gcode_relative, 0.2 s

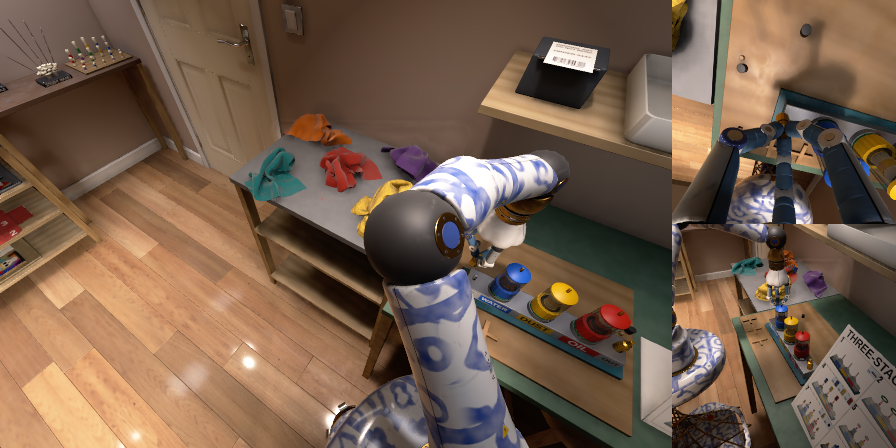R 486 103 120, 2 0 -100, -23 -97 0, 3, tips 0 -9 145, 8 5 146, -8 5 145. Base. Camera 4 192 683, 53 34 -78, 54 -84 0

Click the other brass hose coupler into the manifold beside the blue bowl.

G91 G1 X-14.6 Y-9.9 Z7.6 A-0.2 B0.4 C0.0 S0.0
